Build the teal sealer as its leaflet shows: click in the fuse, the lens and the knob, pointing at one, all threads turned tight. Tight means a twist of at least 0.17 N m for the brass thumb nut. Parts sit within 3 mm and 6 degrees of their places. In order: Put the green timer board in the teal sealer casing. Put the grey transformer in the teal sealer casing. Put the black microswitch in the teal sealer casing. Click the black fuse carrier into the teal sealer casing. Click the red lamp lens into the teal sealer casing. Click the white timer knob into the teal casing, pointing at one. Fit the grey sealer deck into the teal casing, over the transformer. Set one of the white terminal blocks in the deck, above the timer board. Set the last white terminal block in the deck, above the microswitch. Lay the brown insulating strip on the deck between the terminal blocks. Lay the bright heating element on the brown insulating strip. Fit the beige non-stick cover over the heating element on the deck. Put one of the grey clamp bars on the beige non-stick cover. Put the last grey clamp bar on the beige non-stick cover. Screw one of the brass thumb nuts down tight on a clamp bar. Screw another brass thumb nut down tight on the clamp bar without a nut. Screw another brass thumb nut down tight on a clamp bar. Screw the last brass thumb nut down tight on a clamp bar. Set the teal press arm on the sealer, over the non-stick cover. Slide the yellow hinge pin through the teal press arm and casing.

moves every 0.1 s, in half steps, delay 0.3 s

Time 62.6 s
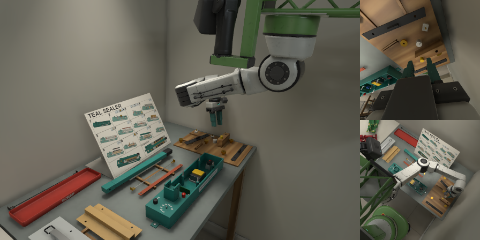C522 R556632546515597480580500561035e513570482

R498512500
hold
hold
hold
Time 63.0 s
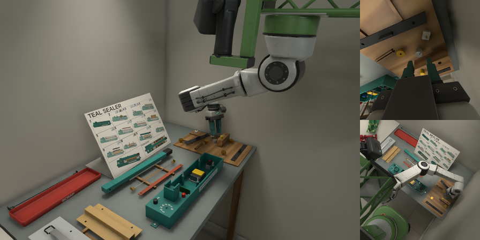C522 R556643547515597481580500560035e516575482

hold
R498508498
R498518498500502500500
R500526498
R502528500e506506502
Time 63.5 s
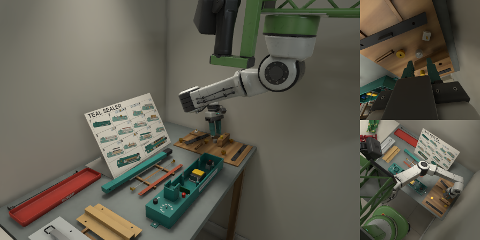C522 R556644547514597481580500560035e516575482

R500530500e506506502
R498528500
R500524500
R502518500500500500465
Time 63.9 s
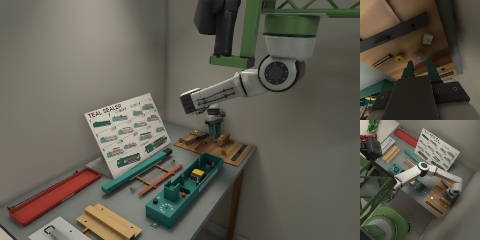C522 R556650546514597481580500559035e518577482

hold
R500502500
hold
hold
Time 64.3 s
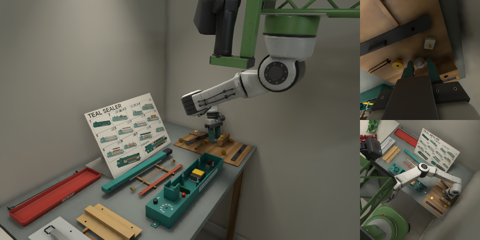C522 R556655546514597480580500560035e519579482

hold
hold
hold
hold
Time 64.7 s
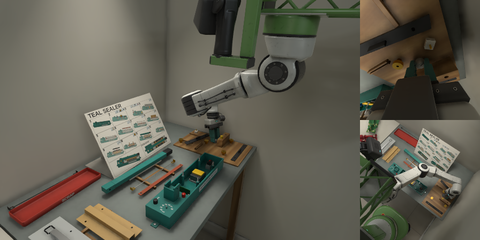C522 R556655546514597481580500560023e519579482

R500486500
R500472500
R500454500
R500438498
R500422500e478464501
R500414498e478458503
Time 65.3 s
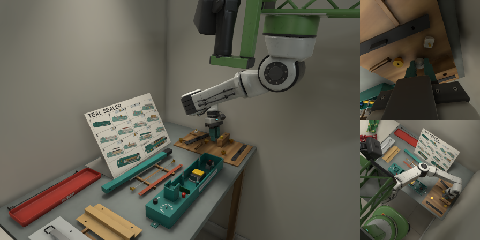C522 R556652546514597481580500560023e518578482

R496404492498496500500e474458498
R493402482500490500500e467464484
R481426453500474500500e455484453
R470458424498458500500e445508417
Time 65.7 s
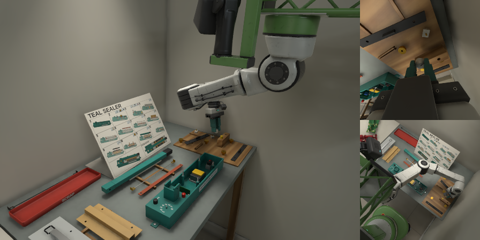C522 R556637546514597481580500560023e514571482

R461484406498448498500e446528391
R462496402498446498500e453534379
R460502399498446498500e463534374
R460502401498446500500e473532370
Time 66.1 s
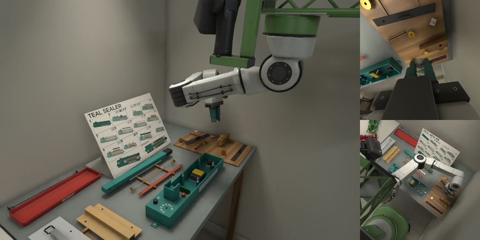C522 R552621537517597484568500573023e505568472

R460502401500444500500e484530365
R460502401500444500500
R458502399498444498500
R458500401498444498500
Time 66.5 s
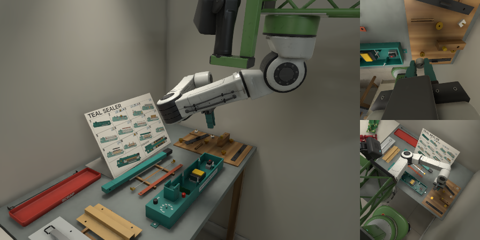C522 R544621516523597492535500594023e497575446

R458500401498446500500e528516361
R458500401498446500500e538508362
R456500401498446500500e550506365
R456500401500446500500e564506369
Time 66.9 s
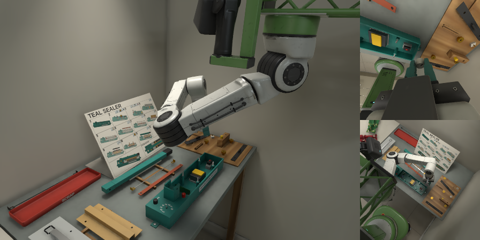C522 R535621495524597502494499600023e498581416

R456500401500446500500e573502376
R456500403498446500500e581500384
R456500403498446500500e588496397
R456500401498446500500e594494405
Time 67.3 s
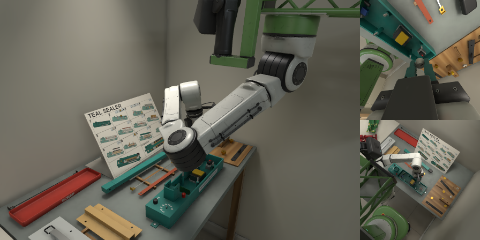C522 R526621474522597511455499590023e509582387

R456500399500444500500e599492418
R456500401500446500500e596492429
R454500401500446500500e593492443
R454500401498446500500e587492455
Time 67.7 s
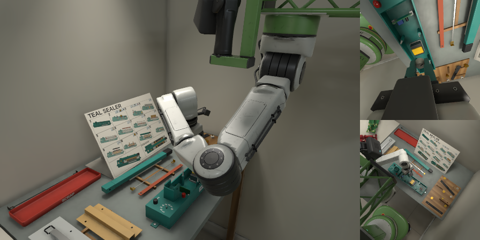C522 R516621453515597519424500565023e528582364

R454500399498446500500e580492463
R454500399500446500500e576494470
R454502399500446500500e567496478
R457510405498448500500e557500487
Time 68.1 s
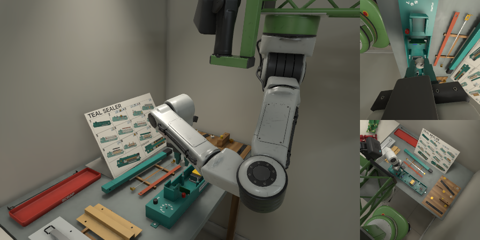C522 R507621432507597524404500529023e549580351

R468540428498460500500e546514501
R481570455500476500500e537528510
R491578481500490502500e527532516
R496566496
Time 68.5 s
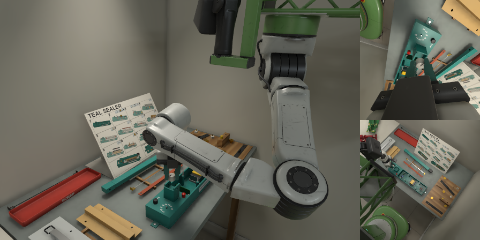C522 R497622410498597524401500490023e563580347

R500546500
R500528500500500500500
R500512500
hold
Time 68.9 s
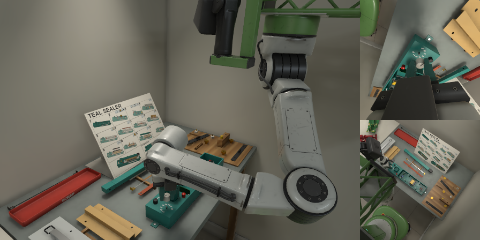C522 R495636404495597524402500479023e570586350

hold
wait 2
R500504500
R502510502
R502512502
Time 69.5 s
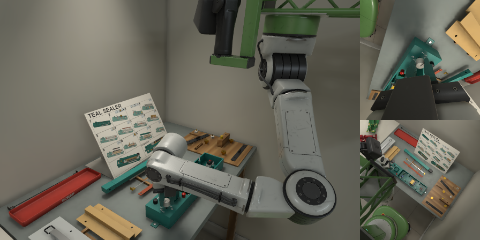C522 R495640404495597524402500479023e570587351

R500512500498502500500
R500512498
R500512500500500500500
R500508500
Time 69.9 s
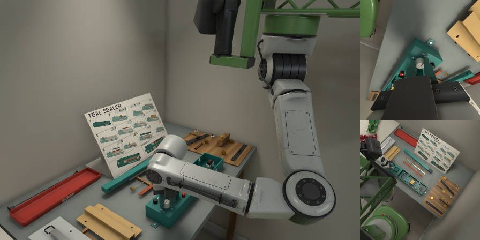C522 R495642404495597524402500479023e571588351

hold
hold
R500506500
R500510500
R500514500
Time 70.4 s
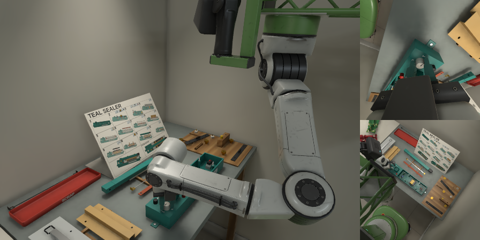C522 R495644404495597524402500479023e571589352

R500516500
R500516502
hold
hold
R500510502
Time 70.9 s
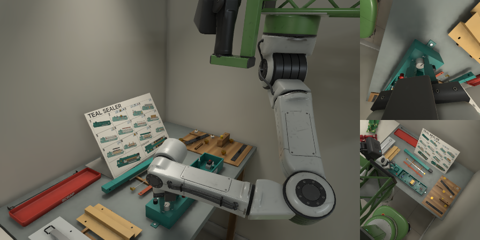C522 R495644404495597524402500479023e571589352

R500506502
R500500502
R500496502
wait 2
R500496502500500500510
R500496502500500500509
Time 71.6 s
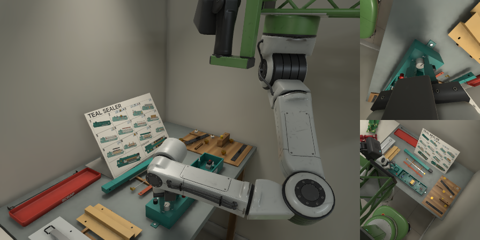C522 R495644404495597523402500479023e571589352

hold
hold
hold
hold
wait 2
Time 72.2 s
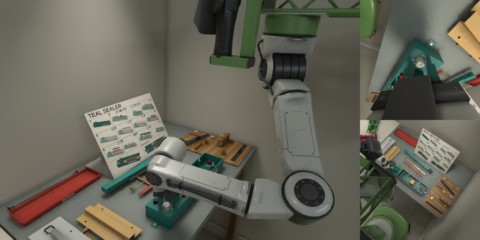C522 R495644405495597523402500479033e571589352

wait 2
R500488500
R500472500500500500497
R498448498500502500500e487474483
R492432496500510500500
R475450485498530500500
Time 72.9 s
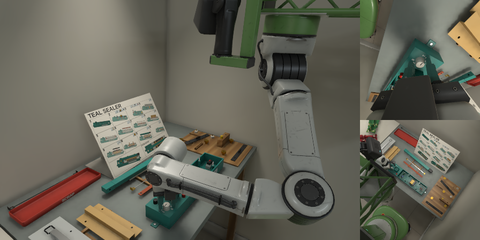C522 R495643405495597523402500479032e571588352

R457478473494552500500
R446496465494562500500
R444500465494566500500
R444500465494566502500e432454498
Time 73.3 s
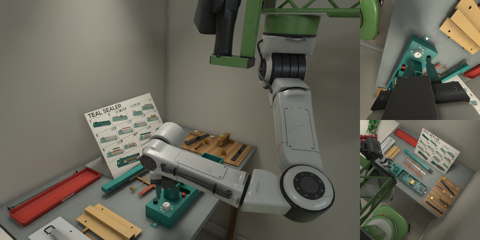C522 R493632403497597523401500489029e565582348

R444500465494564504500e436456502
R444500463494564506500e442462507
R444500465494564506500e445466509
R444500463494564506500
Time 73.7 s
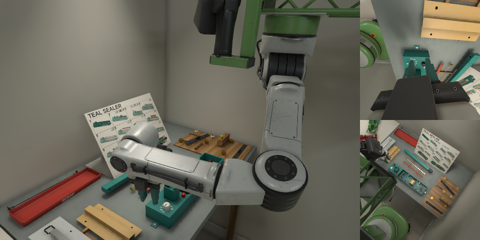C522 R481631396507598518407500536029e550573347

R444500463496566506500
R442500465496566506500
R440498464496564508500
R440498464498564508500e461474516
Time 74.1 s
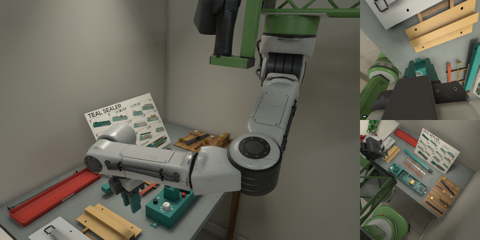C522 R469632388510599509433500574029e538565348

R442500465500566508500e463474516
R442500467500566508500e463484520
R442500467500564508500e465490522
R440498466500564508500e465490524
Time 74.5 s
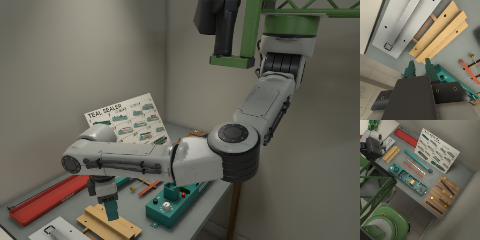C522 R456631380509600502475500597029e529560352

R442502467502564508500e469492524
R448516471502558506500
R457534475502548506500
R475550489500530504500
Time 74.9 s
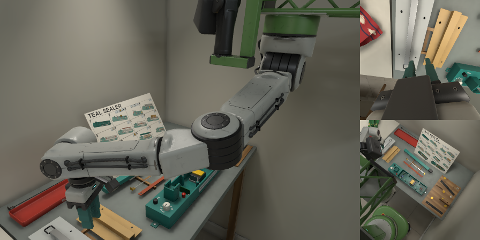C522 R444631372504600500523499597029e521557357

R490554495
R500544500
R502528500
R500512500
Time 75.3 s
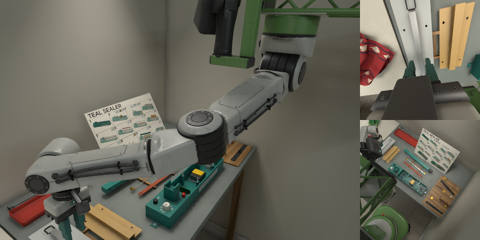C522 R435638367501600500554499584029e515560363

R500504500
hold
hold
hold
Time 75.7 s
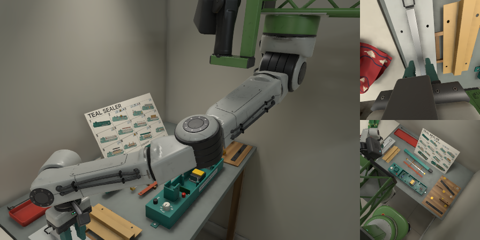C522 R435645367500600500555500584029e514563366

R496510504
R492520506
R489532509
R492536508
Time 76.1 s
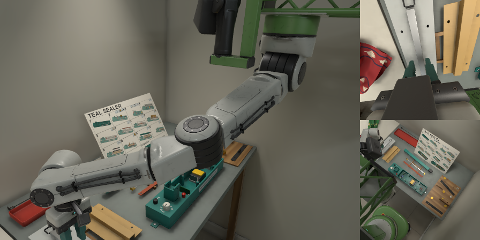C522 R435645367500600500555500584029e514563365

R494534506
R498522500500498500471
R500510500
hold
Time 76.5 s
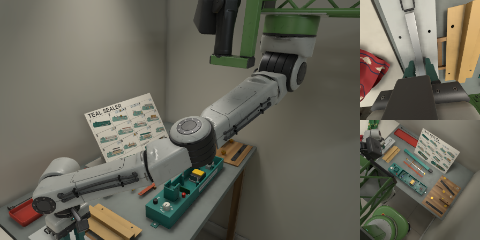C522 R433652369500600500555500584029e511566371

R500500500500502502500
hold
hold
hold
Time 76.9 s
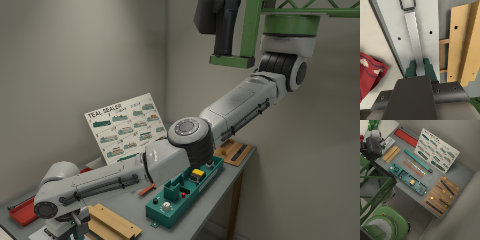C522 R432654369500600500554500584020e510568373

hold
R500488500
R500472500
R500442500
R500416502e508454464
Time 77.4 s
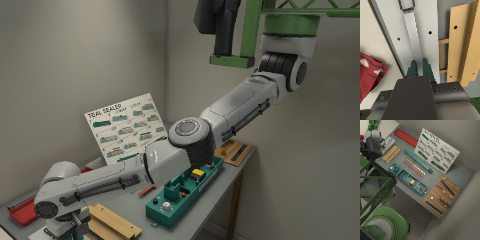C522 R432654369500600500555500584018e510568372

R502396502
R510392509500504498500
R527402524502512498500
R544418543502522500500e535462454
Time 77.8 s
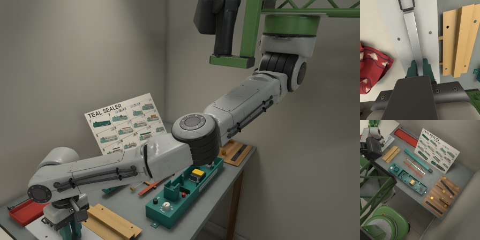C522 R432641369500600500555501584018e512563367

R563448560500530500500e541476456
R574474572500536498500e540490464
R578490577500538498500e538500470
R580494577500538500500e531498476
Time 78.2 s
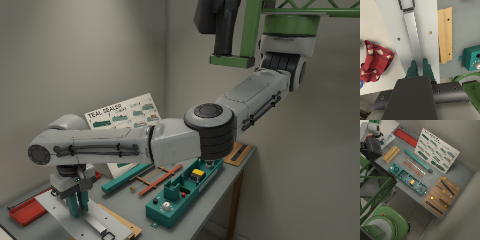C522 R439623375499600500564500577018e518553358

R580496577502536500500e527502482
R580498577502538498500e521502487
R580498577500538498500e512502493
R582496577500538498500e508502494
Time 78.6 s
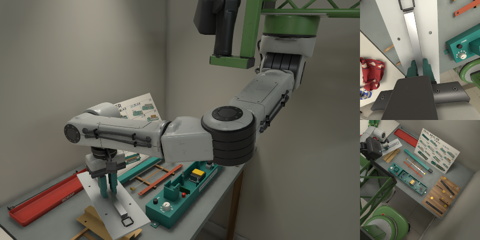C522 R455621391499600500582501557018e526552351

R580496579500538500500e502502498
R580498579500538500500e494500504
R580498579500538498500e488502507
R580496577502538498500e483504513
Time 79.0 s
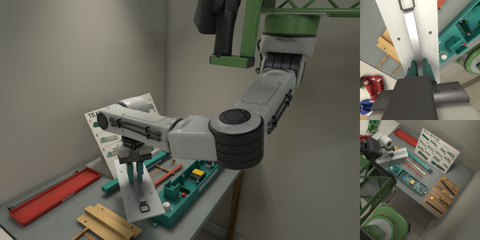C522 R472621407500600500594500533018e530553349

R580496577502538498500e477506519
R580496575500536500500e468508526
R578498575500536500500e460508534
R578498577500538500500e451510543
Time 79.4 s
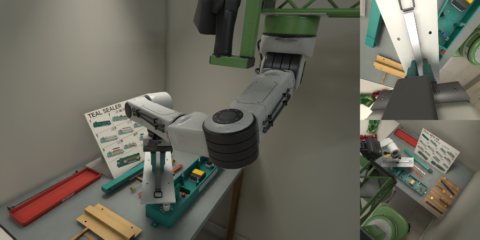C522 R488621424500600500600500505018e527553351

R578496577500538498500e447514549
R580498577500538498500e442518561
R580498575500536500500e440520573
R576502573500536500500e439520583
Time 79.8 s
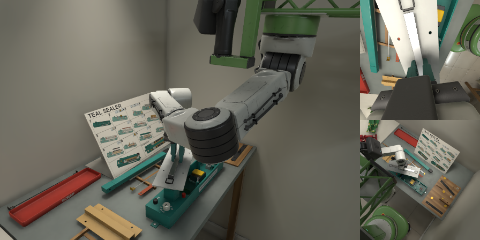C522 R505621440500600500598500478018e519555357

R563526562502530500500
R547552547502522498500
R527560526500512498500
R510556509
